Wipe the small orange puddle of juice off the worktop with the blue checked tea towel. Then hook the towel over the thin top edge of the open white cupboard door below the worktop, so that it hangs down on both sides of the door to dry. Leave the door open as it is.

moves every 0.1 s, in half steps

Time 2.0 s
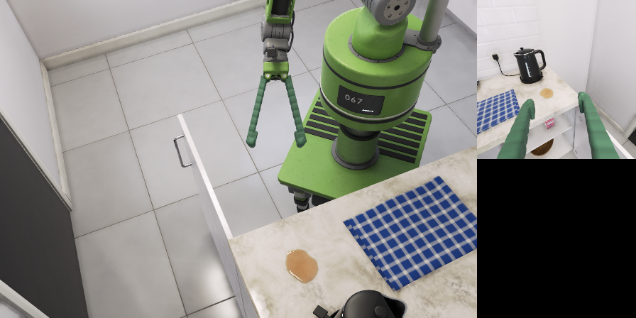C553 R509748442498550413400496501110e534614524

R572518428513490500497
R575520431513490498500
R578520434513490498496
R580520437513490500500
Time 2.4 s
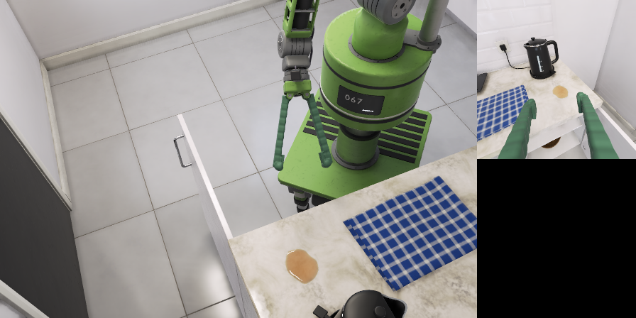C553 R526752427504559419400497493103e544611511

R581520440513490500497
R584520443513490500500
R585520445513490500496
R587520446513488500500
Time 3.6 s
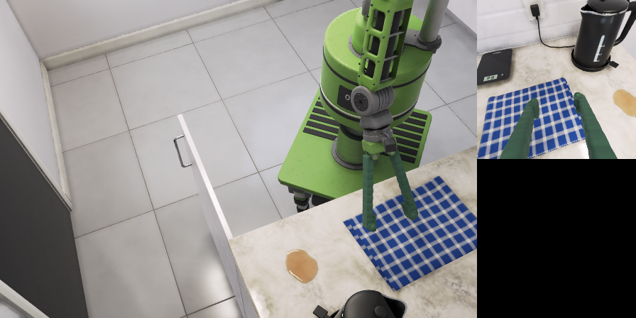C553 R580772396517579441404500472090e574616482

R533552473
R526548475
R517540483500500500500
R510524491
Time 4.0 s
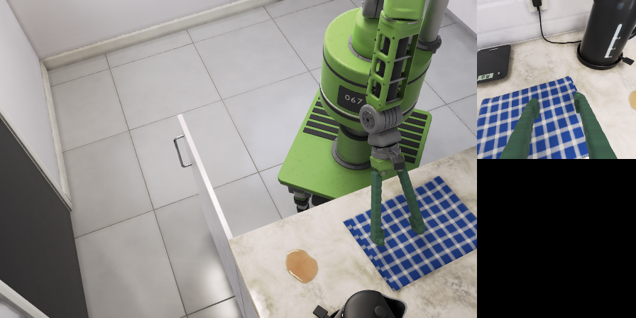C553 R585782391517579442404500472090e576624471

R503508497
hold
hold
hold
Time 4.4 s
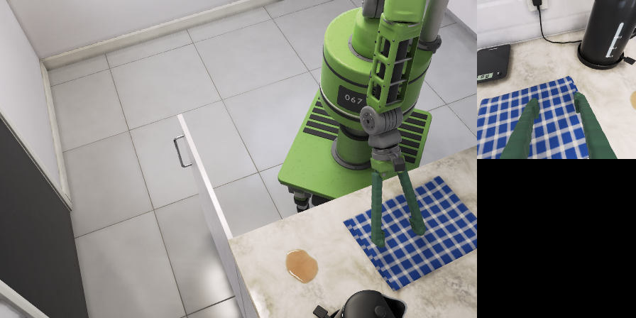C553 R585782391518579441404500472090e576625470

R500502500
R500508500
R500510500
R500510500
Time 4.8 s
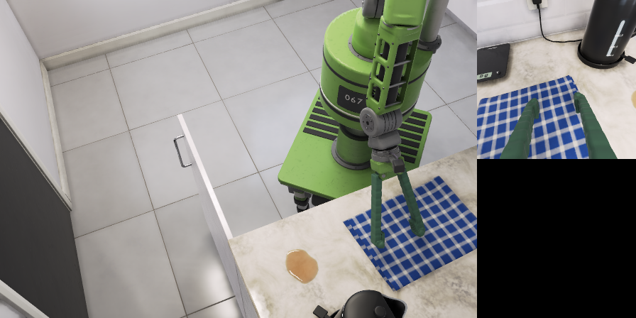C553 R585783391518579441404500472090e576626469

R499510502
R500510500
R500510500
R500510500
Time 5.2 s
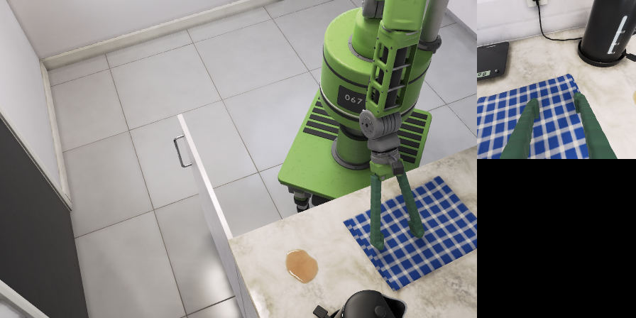C553 R585786391518579441404500472090e576628467

R500510500
R500510500
R500510500
R500510500
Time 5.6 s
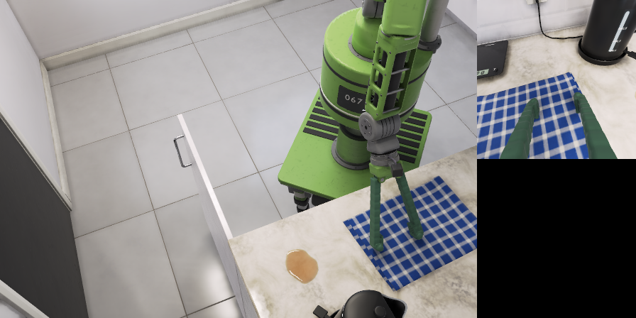C553 R585788391518579441404500472090e575629465

R500510500
R500510500
R500510500
R500508500
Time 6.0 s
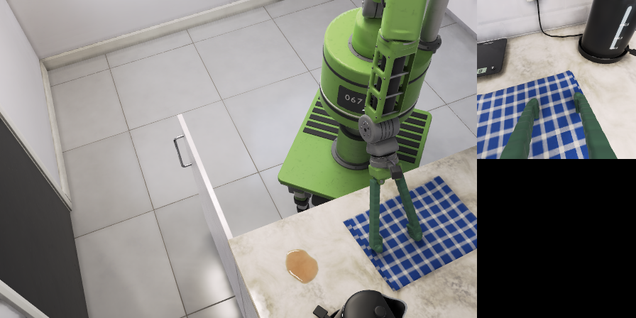C553 R585790391518579441404500472090e575631464

R500508500
R500508500
R500510500
R500512500
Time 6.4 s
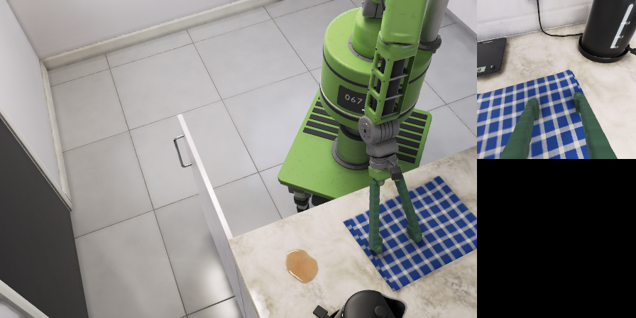C553 R585791391517579441404500472090e575632463

R500500500
hold
hold
hold
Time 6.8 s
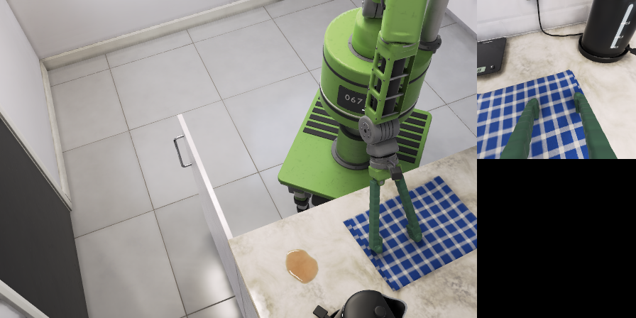C553 R585791391517579441404500472090e575632463

hold
hold
R500502500500500500490
R500502500500500500490
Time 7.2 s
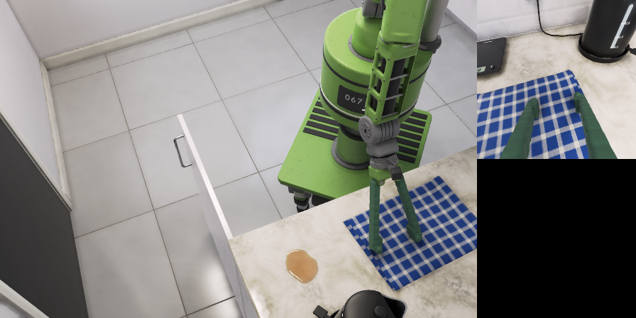C553 R585791391517579441404500472090e575632463

R500502500500500500490
hold
hold
R500502500501500498490
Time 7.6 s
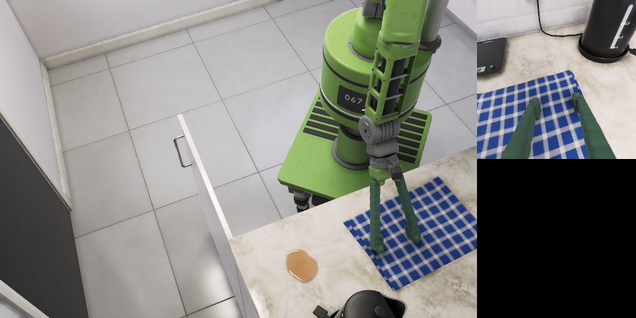C553 R585791391517579441404500472081e575632463

R500502500501500498490
R500502500500500500490
R500502500500500500490
R500502500501500498490
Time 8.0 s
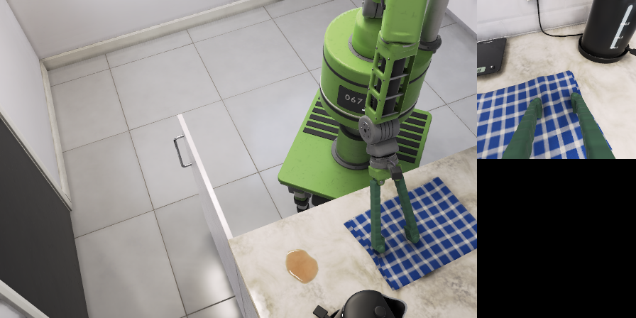C553 R585791391517579441404500472071e575632463

R500502500501500498490
R502504501500500500490
R502504501500500500490
R502504501501500498490
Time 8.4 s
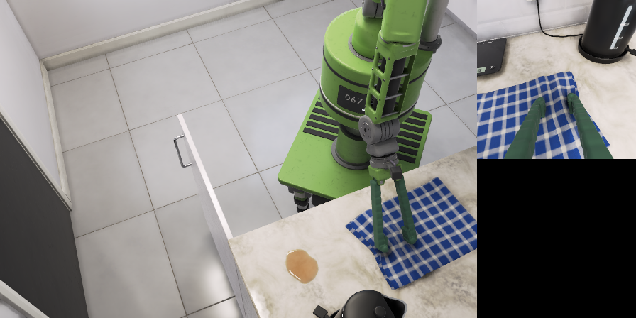C553 R585791391517579441404500472054e575632463

R500504500501500498490
R500504500502500501490
R502504501502500501490
R502504501501500498490
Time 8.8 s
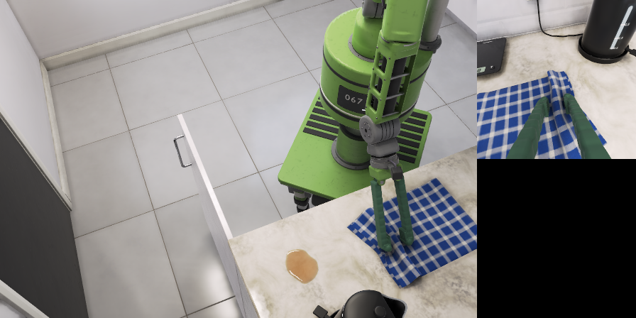C553 R585791391517579441404499472036e575632463

R500504500501500498490
R499506502500500500490
R502506501500500500490
R502504501501500498490
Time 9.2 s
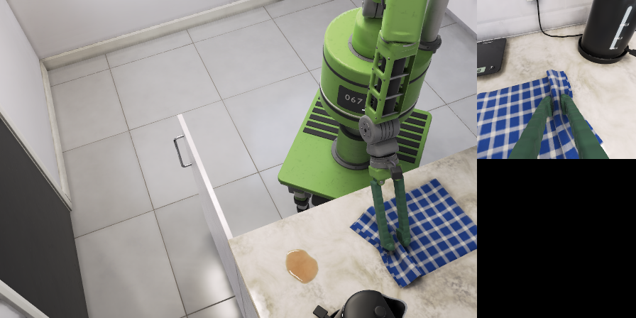C553 R585791391517579441404499472017e575632463

R502506501501500498490
R501506503501500498492
R501504503502500501493
hold
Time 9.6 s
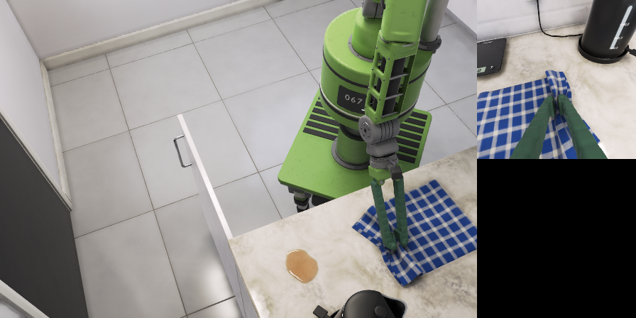C553 R585791391517579441404499472006e575632463

hold
R502504501501500498500
hold
hold
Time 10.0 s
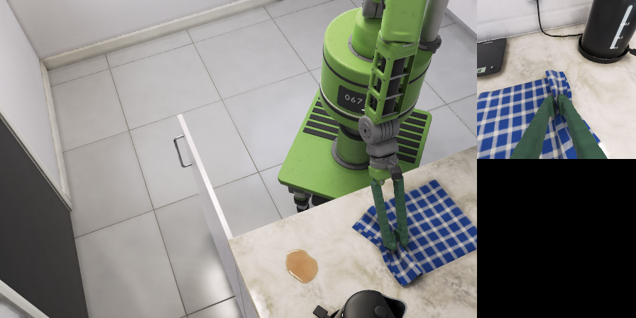C553 R585791391517579441404500472006e575632463

hold
hold
hold
hold
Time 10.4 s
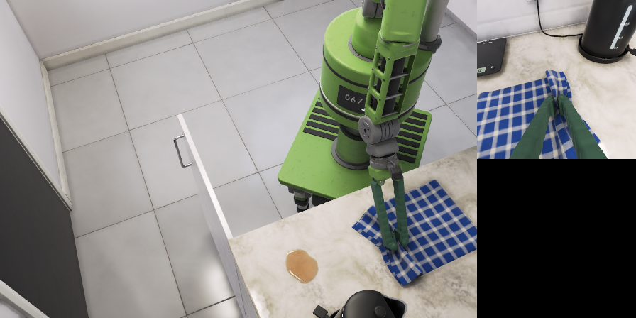C553 R585791391517579441404500472006e575632463

hold
hold
hold
hold
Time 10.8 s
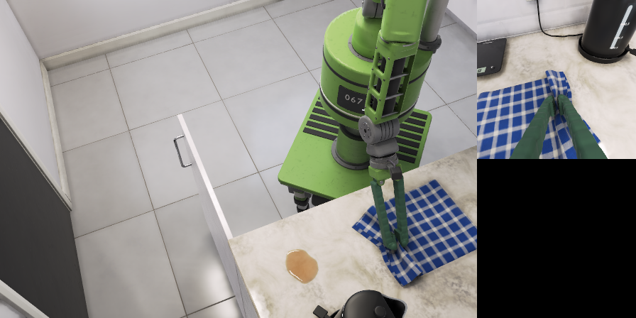C553 R585791391517579441404500472006e575632463

hold
hold
hold
hold
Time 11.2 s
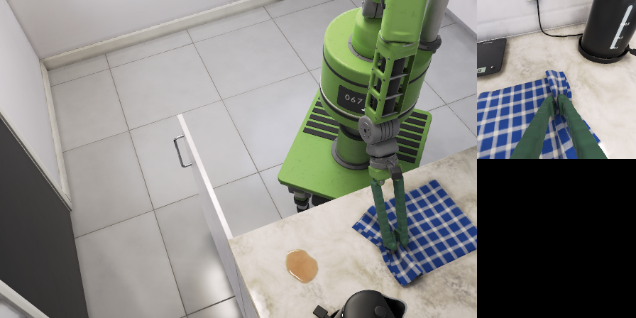C553 R585791391517579441404500472006e575632463

hold
hold
hold
hold
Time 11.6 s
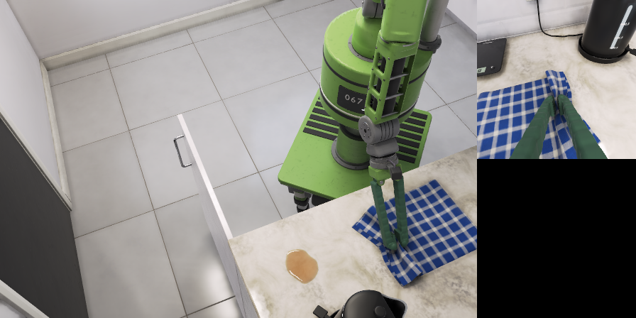C553 R585791391517579441404500472006e575632463

hold
hold
hold
hold
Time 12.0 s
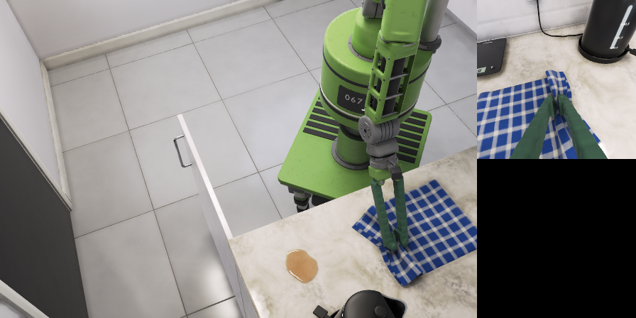C553 R585791391517579441404500472006e575632463

hold
hold
R488506498
R467506491500502500500
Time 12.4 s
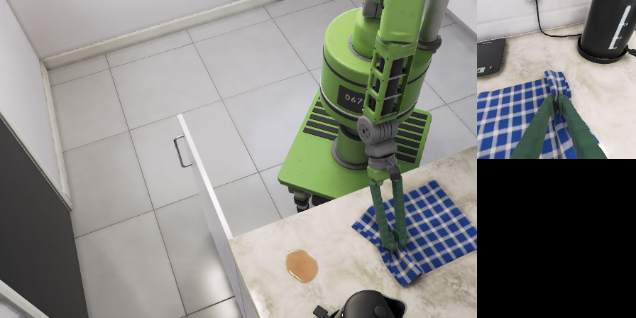C553 R583791390517579441404500472006e574632463

R445506482
R425506478500504500500
R415506476
R413506476500504500500
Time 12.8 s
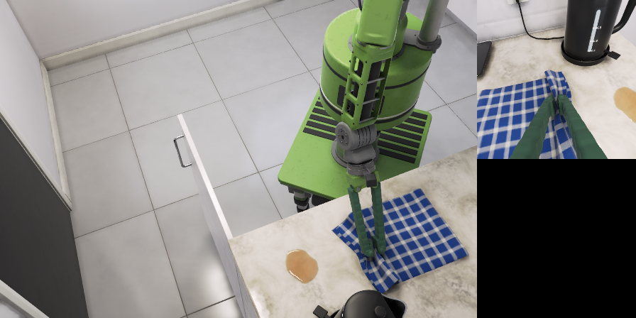C553 R567791385516579440403500474006e565634464

R414506474498504499500
R412506473498504499500
R411506475500506500500
R411506475
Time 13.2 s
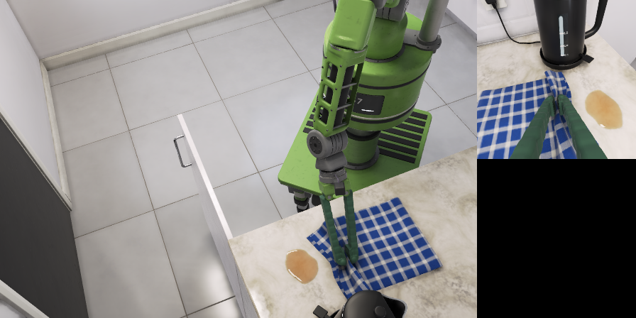C553 R551791380515578439403501476006e554638465

R413506476499504502500
R411506475499506502500
R411504475499506502500
R413504476
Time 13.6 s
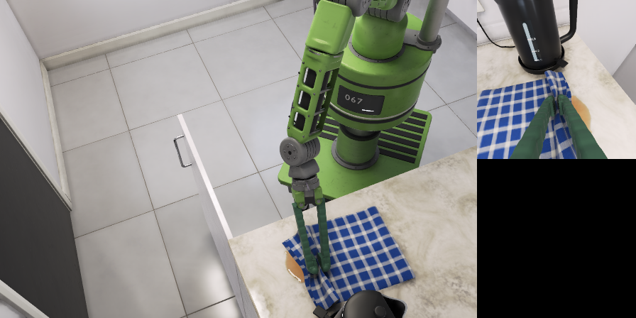C553 R530791374513578439402500479006e545642466

R413504477498504499500
R413504477498506499500
R417504488499504502500
R423506507
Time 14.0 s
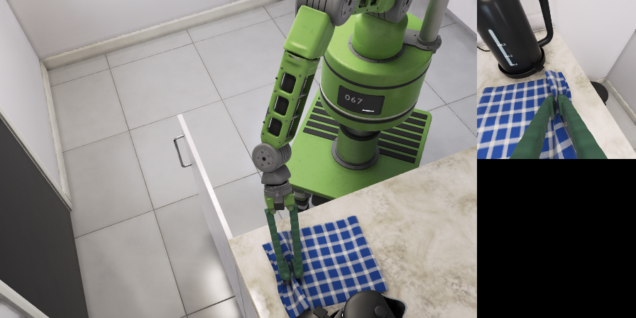C553 R512791371512577438402501481006e536648467

R448510526
R493514544
R534518548
R565524538
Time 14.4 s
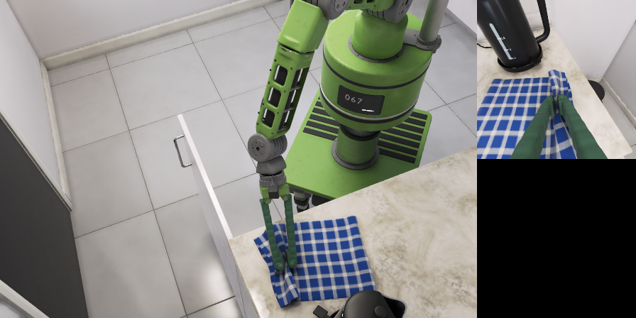C553 R512791379511576437402499482006e533646471

R576524514
R576522489
R547516470
R500508460
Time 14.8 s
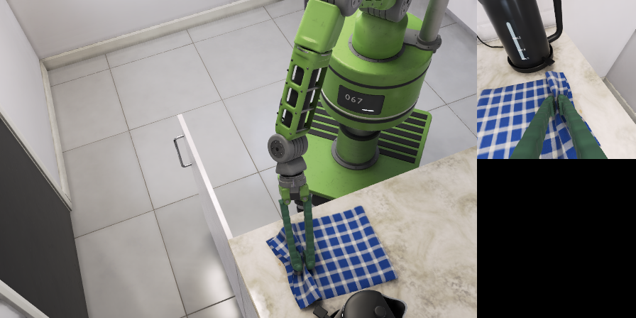C553 R522791376510577438402499482006e540643468

R459502460
R431498473
R430500499
R446504527
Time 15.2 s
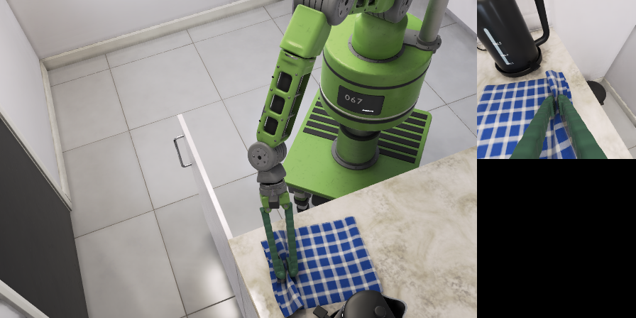C553 R509791372512578438402500482006e535648468

R481506542
R523508549
R556510539
R576512520
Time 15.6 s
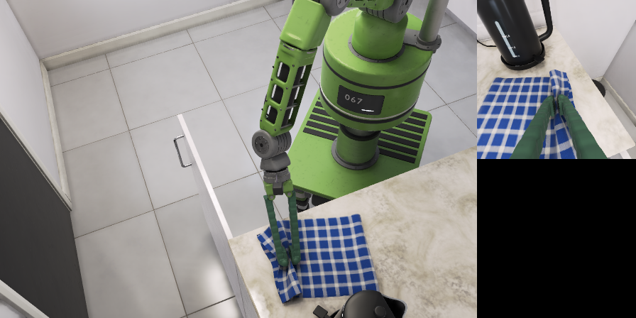C553 R513791380511577437402499482006e535644471

R573514503
R558512493
R537510492
R519510494
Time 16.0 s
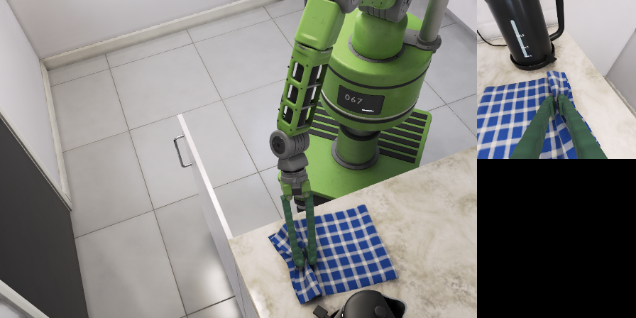C553 R524791380510577437402499482006e540642469

hold
hold
hold
R487500493
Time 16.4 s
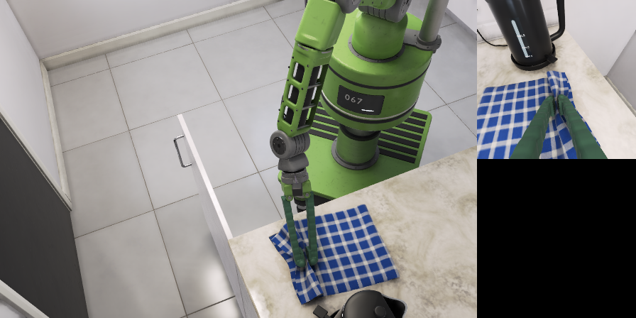C553 R524791380511577438402499482006e541642469

R466490488
R438488482
R421492483
R414496484
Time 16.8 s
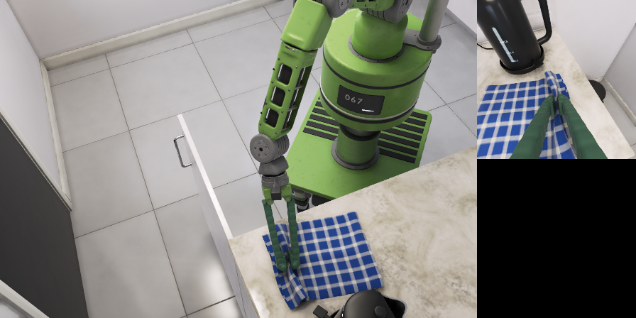C553 R512789376512578438402500482006e535645470

R414496484
R415486487
R419476495
R436454513499506502500
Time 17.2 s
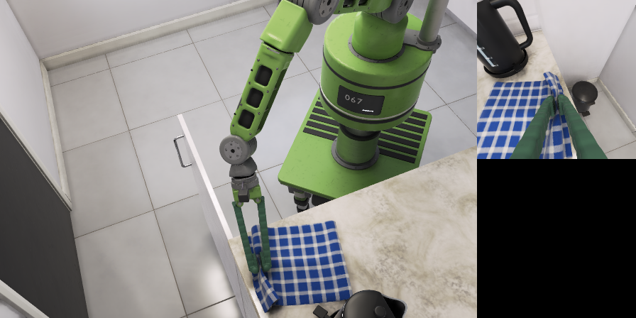C553 R493786374512578438402501481006e527650473

R456430533497510501500
R479412546497512501500
R492410552500512500500
R499416557503512499500
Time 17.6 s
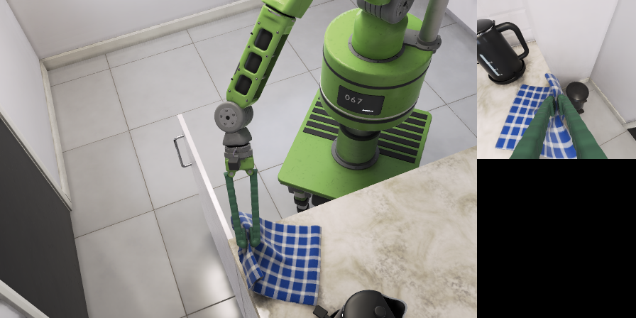C553 R487766385505577436400500491005e530636483

R501420564501510498500
R499426574500510500500
R497436582500510500500
R498448589501512498500
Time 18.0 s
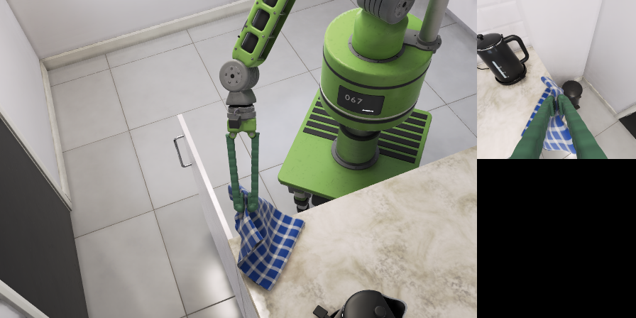C553 R486750402499576435400500500005e538621497

R498458595503510499500
R497468599503510499500
R497478603501510498500
R497482603501510498500
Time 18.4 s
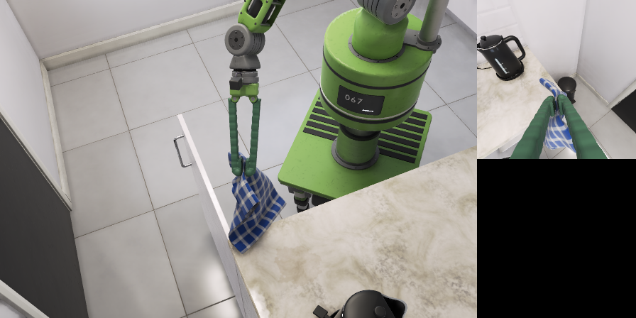C553 R485744424494576435400500509005e545611511

R497484603503510499500
R499484599503510499500
R498486590503508499500
R497490567503506499500
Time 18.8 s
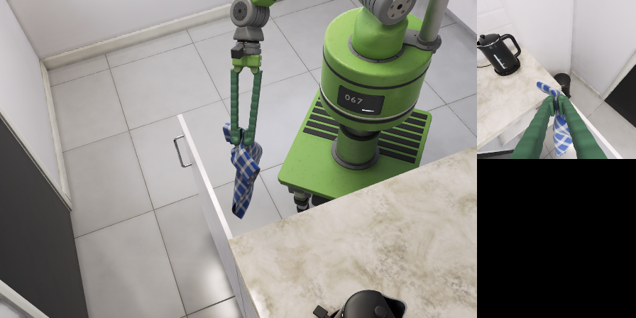C553 R485740445489576435401500516005e551605523

R499494544503504499500
R501498522
hold
R500502500
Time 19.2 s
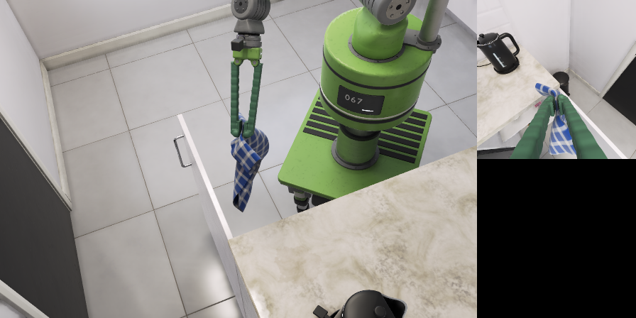C553 R485739449489576436402500518005e553604526

hold
hold
hold
hold
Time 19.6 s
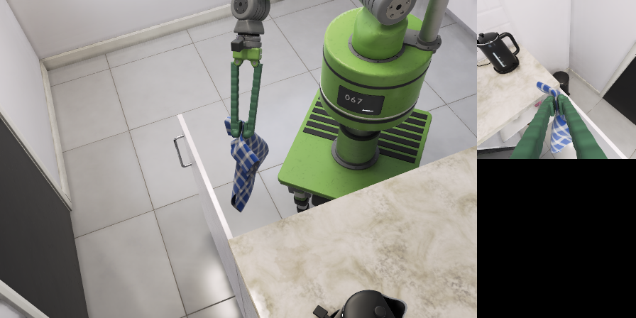C553 R485739449489576436402500517005e553604526

hold
hold
hold
hold
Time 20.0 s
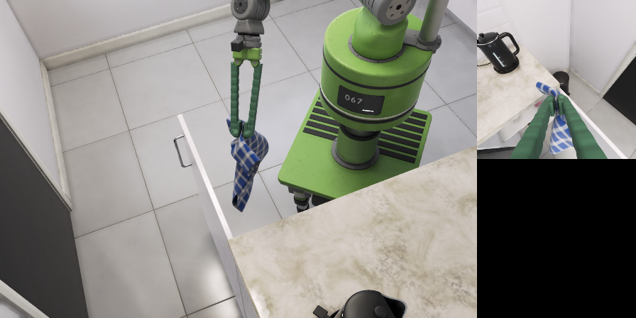C553 R485739449489576436402500517005e553604526

hold
hold
hold
hold
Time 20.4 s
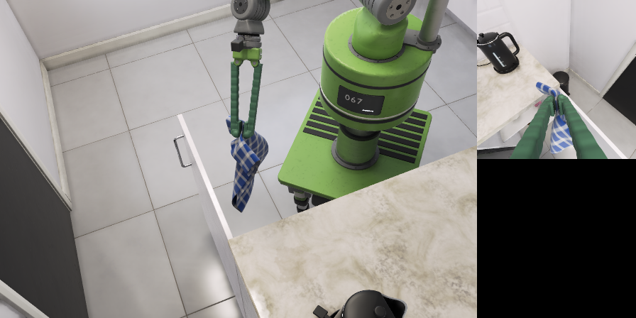C553 R485739449489576436402500517005e553604526

hold
hold
hold
hold
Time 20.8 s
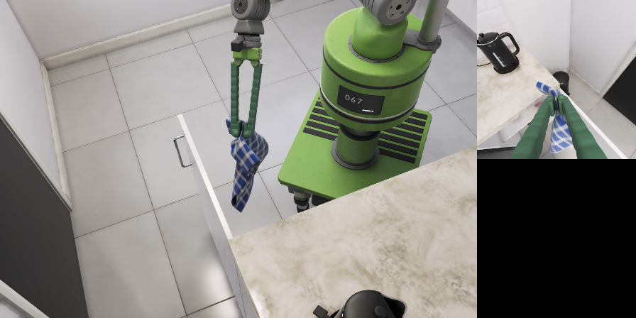C553 R485739449489576436402500517005e553604526

hold
hold
hold
hold
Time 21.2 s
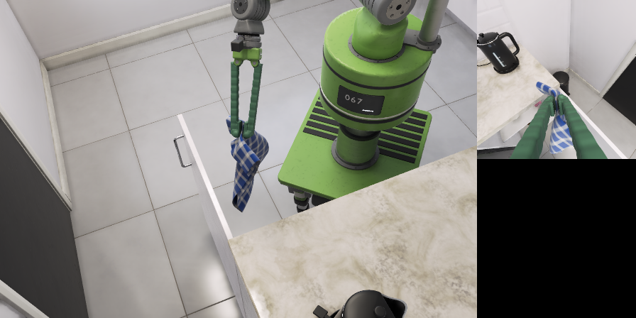C553 R485739449489576436402500517005e553604526

hold
hold
hold
hold
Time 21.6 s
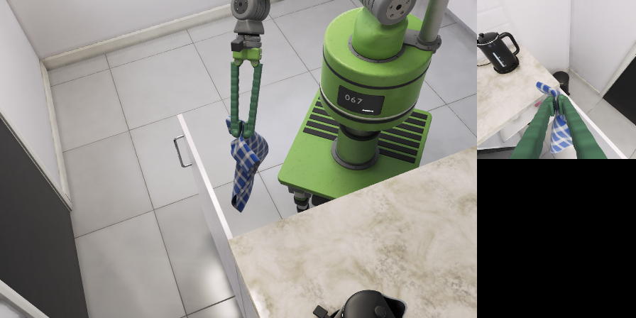C553 R485739449489576436402500517005e553604526

hold
hold
hold
hold
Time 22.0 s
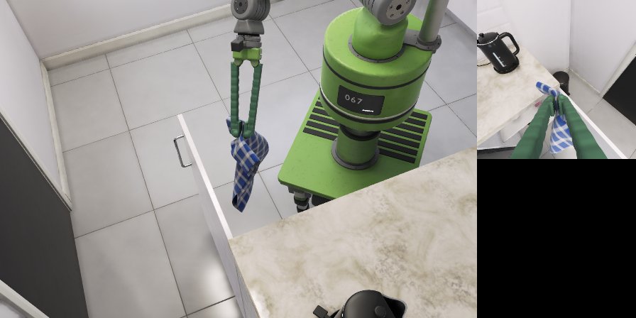C553 R485739449489576436402500517005e553604526

hold
hold
R493520502
R486542504
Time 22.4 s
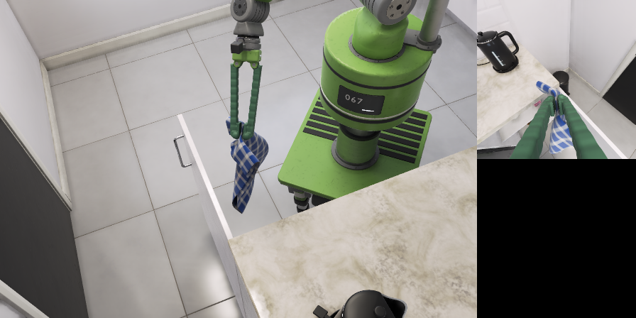C553 R484743449489576436402500517005e551605525

R477564505
R472580507
R469588508
R466590507
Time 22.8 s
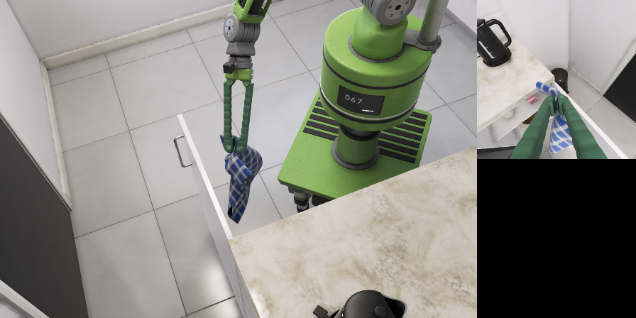C553 R477761451490576436401501517005e536613521

R463588504
R458582500
R453568496
R450552491
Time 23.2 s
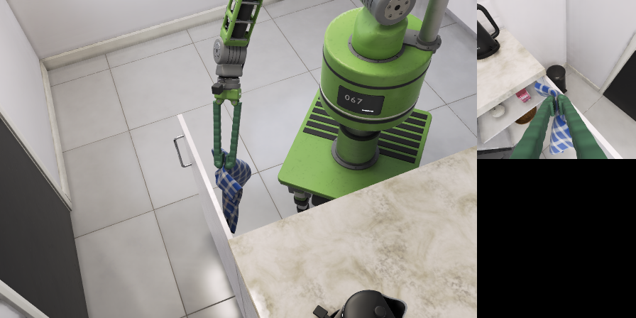C553 R468778450490576436401501517005e519627517

R446538485
R443530480
R442526479
R440524479
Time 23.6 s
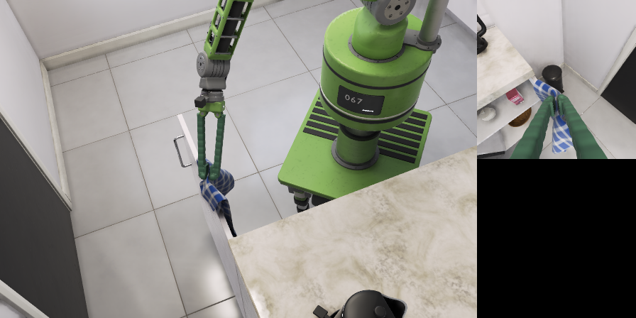C553 R455785446490577436401501517005e510637514

R440526477
R444532478
R449540482
R455546484
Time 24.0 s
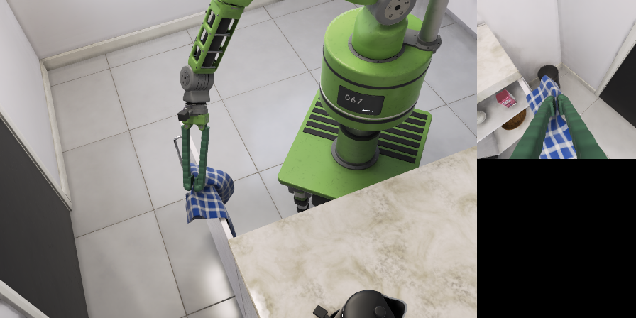C553 R443793441490577437401501517006e503648511

R464552487
R474552491
R483544494
R491534497
